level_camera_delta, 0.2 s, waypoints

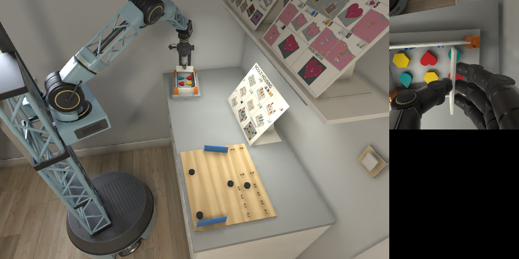R -60 826 1437, -1 100 8, 4 -8 100, 0, tips 0 -14 175, 30 9 178, 0 9 177, -30 9 178. Camera 966, 1 71 70, 100 -1 0

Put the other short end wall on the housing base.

R497504543501491499500t500517492i500490496m500493497r500490496
